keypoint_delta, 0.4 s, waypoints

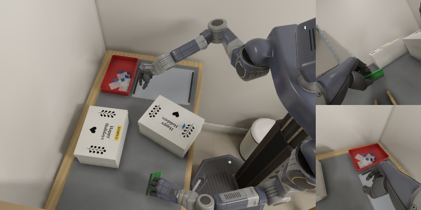R -73 1067 819, -22 92 -31, -49 17 86, 8, tips 15 30 124, 15 63 126, 6 44 74, -10 40 66, -21 39 59. L -5 1114 329, -53 77 35, 75 62 -23, 1, tips 15 -38 124, 22 -53 125, 4 -54 125, -12 -54 120, -27 -53 109. Base. Camera 1209, 1 84 55, 100 -1 0

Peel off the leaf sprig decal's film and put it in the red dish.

R556479428516501496506502500t500500500i500500500m500500500r500500500l500500500 L500500500496497501503503499t501485494i498510496m500504498r500502499l500501500 B500500500
